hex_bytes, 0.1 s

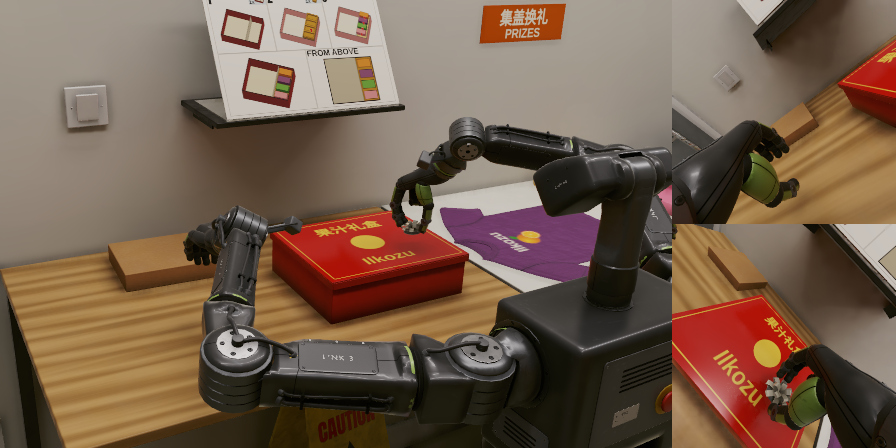R 177 578 1462, 1 100 -1, -72 1 70, 37, tips 15 19 125, 24 71 125, 7 71 126, -10 40 62, -21 40 56. L -195 616 1290, -17 93 33, 44 37 -82, 40, tips 15 -20 124, 21 -74 125, 4 -75 125, -12 -75 121, -28 -77 109. Base. Camera 731, 1 37 93, 100 -4 0

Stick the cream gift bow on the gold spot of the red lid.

83589C81B8027F27DCA5780080080080080080080080080080080180C80080080080080080080080080095F800800800800800800800800800800800800800800800800800800
